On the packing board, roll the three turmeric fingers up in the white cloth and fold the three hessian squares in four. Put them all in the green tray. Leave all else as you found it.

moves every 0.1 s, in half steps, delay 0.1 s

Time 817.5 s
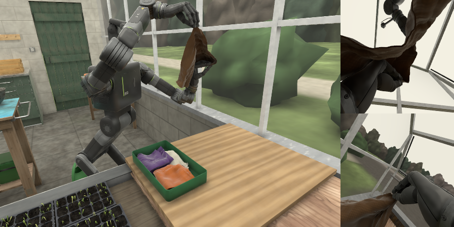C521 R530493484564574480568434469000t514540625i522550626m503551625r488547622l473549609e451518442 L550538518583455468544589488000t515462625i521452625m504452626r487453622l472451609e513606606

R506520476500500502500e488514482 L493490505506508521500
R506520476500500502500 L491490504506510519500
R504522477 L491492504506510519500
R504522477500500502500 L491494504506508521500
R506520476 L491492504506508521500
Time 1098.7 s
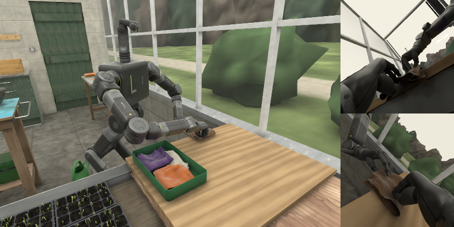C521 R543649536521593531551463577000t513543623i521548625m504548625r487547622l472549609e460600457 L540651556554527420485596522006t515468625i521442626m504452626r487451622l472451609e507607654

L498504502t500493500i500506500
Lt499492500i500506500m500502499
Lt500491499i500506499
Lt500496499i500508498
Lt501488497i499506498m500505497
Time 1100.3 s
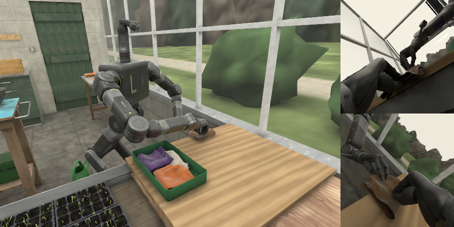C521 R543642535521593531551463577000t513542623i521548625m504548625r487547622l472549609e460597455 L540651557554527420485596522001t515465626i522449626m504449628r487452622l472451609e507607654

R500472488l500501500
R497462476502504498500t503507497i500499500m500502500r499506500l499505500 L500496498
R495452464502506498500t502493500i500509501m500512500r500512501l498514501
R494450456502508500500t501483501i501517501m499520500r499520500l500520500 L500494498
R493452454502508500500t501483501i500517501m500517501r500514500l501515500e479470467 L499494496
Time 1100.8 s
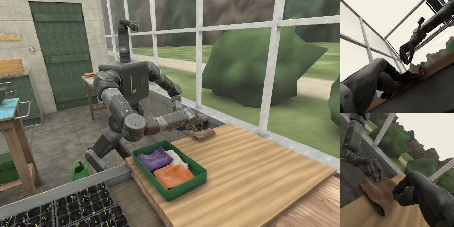C521 R543632528523592531554461575006t515536624i521555627m504559625r487559622l471562610e457592449 L540651557554527420485596522001t515465626i522449626m504449628r487452622l472451609e507607654

R495452452502506498500i499514500m500510501r501508499e480470469 L499494496
R495452452502506498500i499507499r501505500l501504499 L500494498
R495450452502508500500 L502492498
R495452452502508500500i500501499 L501490496
R492454449502508498500l500501500 L501488494
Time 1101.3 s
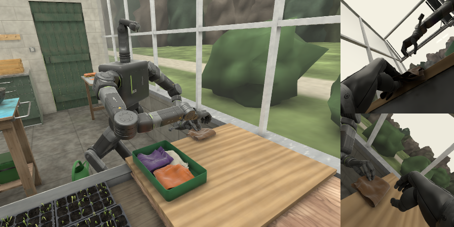C521 R542619515526591531559460570029t515524624i521569626m504569626r488570622l473571609e451585441 L540649556554527420485596522001t515465626i522449626m504449628r487452622l472451609e508606655

R488458447502510498500 L501486494
R481460443502516498500 L501486494504500501500
R473464436502522498500 L503484493507500503500
R469468435502526498500 L502482491507500505500
R469470435502526498500e435468472 L502484491507500505500
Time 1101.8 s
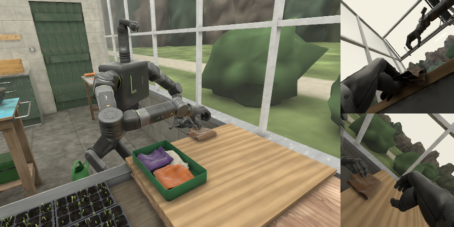C521 R537609499533590527569457559030t515524624i521569626m504569626r488570622l473572609e437579434 L541646554553531421483595526001t515465626i522449626m504449628r487452622l472451609e509604656

R469470435502526498500e436468476 L503482493507500505500
R469470437502524498500e437474482 L505482493507500505500e509482506
R469470437502524498500 L504482491507500505500
R471470434501526496500 L504480489507500505500
R469472435502526498500 L502480491507500505500
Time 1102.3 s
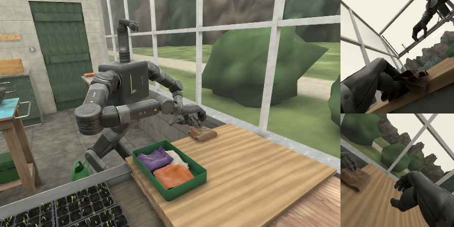C521 R529601480542589519579454540030t515524624i521569626m504569626r488570622l473572609e419571429 L542642552552539424479592532001t515465626i522449626m504449628r487453622l472451609e511600659

R469472437502526498500 L504480491507500505500
R471472436502526498500 L506480491507500505500
R471470436501524496500 L504478491507500505500
R471470434501524496500 L502478491507500505500
R469470437502526498500 L502480491507500505500
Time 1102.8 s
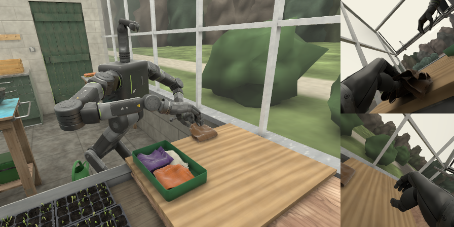C521 R521593462548587510585451519030t515524624i521569626m504569626r488570622l473572609e403566428 L543637549550546427474589538001t515465626i522449626m504449628r487453622l472451609e512596661

R463474438500526498500 L506478489507500505500
R457476437500526498500 L506474489507500505500
R449482439500526498500 L504472487507500505500
R441488440500526498500 L503470485507500505500
R436490441499524496500 L505466485507500505500
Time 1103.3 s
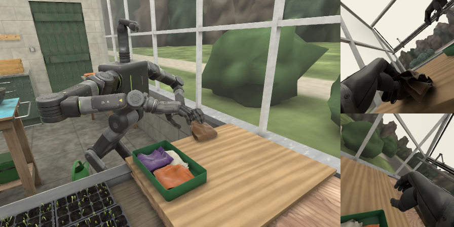C521 R509588444551586498586449498030t515524624i521569626m504569626r488570622l473572609e386557432 L545630546547553430470585544001t515465626i522449626m504449628r487453622l472451609e513593661

R434490442499524496500 L503466485507500505500
R436490443500524498500 L503466485507500505500
R436492443500526498500e442470536 L505466483507500505500
R438492443500526498500e446478537 L505468485507500505500
R440490442500524498500e448484537 L503468485507500505500e519480492
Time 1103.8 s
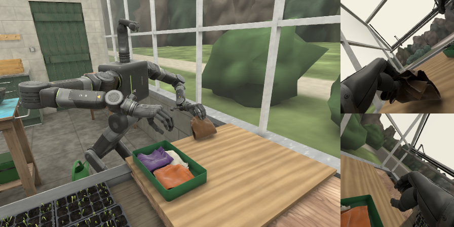C521 R491585428552584486581446478030t515524624i521569626m504569626r488570622l473572609e369548441 L545622541545560434467580550001t515465626i522449626m504449628r487453622l472451609e516590661

R438490441498524498500 L503466485507500505500
R438490441498526498500 L505466483507500505500
R438492443500526498500 L505468483507500505500
R438490443499524496500 L505468485507500505500
R438490443500524498500 L506468487507500505500
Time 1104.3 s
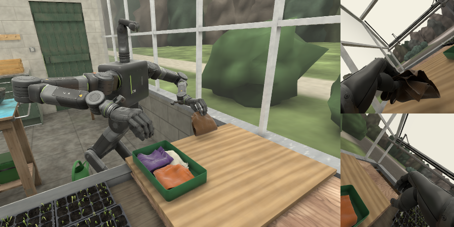C521 R474583411550582473573443461030t515524624i521569626m504569626r488570622l473572609e357545451 L546613537542566438463575555001t515465626i522449626m504449628r487453622l472451609e521584658

R440492444500524498500 L503468485507500505500
R455494458498518498500 L504476489505500505500
R472494473498512498500 L503484493505500503500
R487496486500508500500
L502498500
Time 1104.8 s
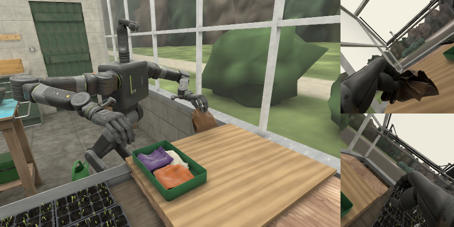C521 R462582400546581465565442450030t515524624i521569626m504569626r488570622l473572609e352546456 L546608534540571442461571559001t515465626i522449626m504449628r487453622l472451609e525580655

hold
hold
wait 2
R505500505 L506500501
R507500505 L507500503
hold
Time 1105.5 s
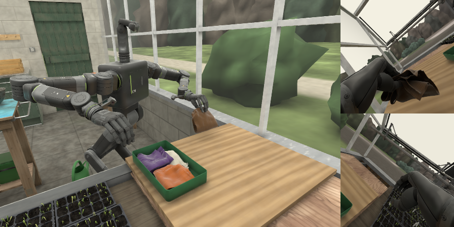C521 R463582401546582465565442450030t515524624i521569626m504569626r488570622l473572609e352546456 L547608535540571442461571559001t515465626i522449626m504449628r487453622l472451609e525580655

L502500502
hold
hold
R502498502
hold
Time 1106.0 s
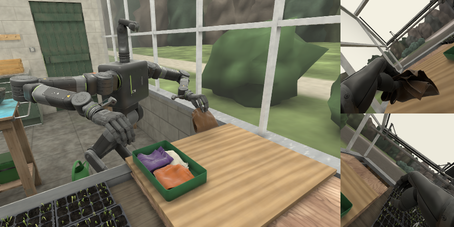C521 R463582401546582465565442450030t515524624i521569626m504569626r488570622l473572609e352546456 L547608535540571442461571559001t515465626i522449626m504449628r487453622l472451609e525580655

hold
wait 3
L500498488
L498496470
L495496452e527510450
L493496442e530512437
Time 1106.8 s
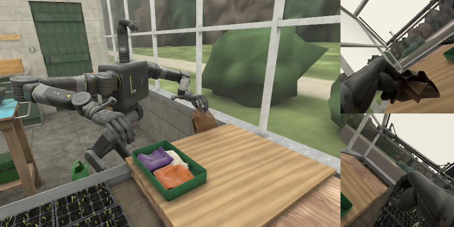C521 R463582401546582465565442450030t515524624i521569626m504569626r488570622l473572609e352546456 L546607530540571441461571559001t515465626i522449626m504449628r487453622l472451609e528582649

L494494436e527516431
L491492434500498500500e525516428
L492492436e521512429
L492494436e516512428
L492492436e515512430
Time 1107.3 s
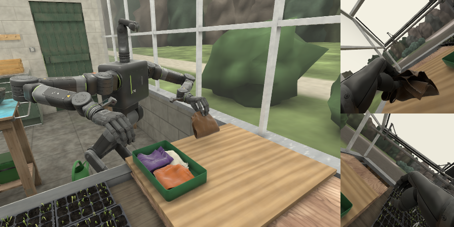C521 R463582401546582465565442450030t515524624i521569626m504569626r488570622l473572609e352546456 L544606512541571442460571559001t515465626i522449626m504449628r487453622l472451609e535586630

L492492436498498500500e511510429
L492494438e507506429
L492492438
L492492436
L492492436
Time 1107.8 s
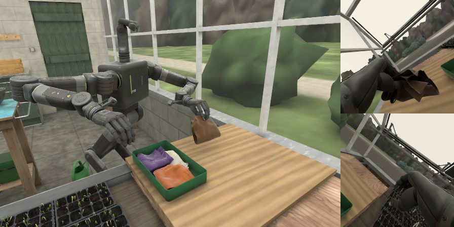C521 R463582401546582465565442450030t515524624i521569626m504569626r488570622l473572609e352546456 L541604494541570442460571558001t515465626i522449626m504449628r487453622l472451609e536588611

L492494436500498502500e496500429
L492494436e494496430
L488492437e491498432
L484492440e487500435
L479494443e483500436
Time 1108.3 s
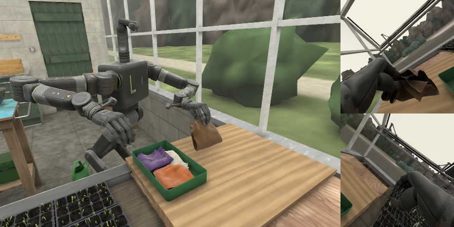C521 R463582401546582465565442450030t515524624i521569626m504569626r488570622l473572609e352546456 L539603476541571443459570558001t515465626i522449626m504449628r487453622l472451609e534588592

L475494446498498500500e480500437
L468496451e478502439
L463498454
L459498455
L459496457500498500500
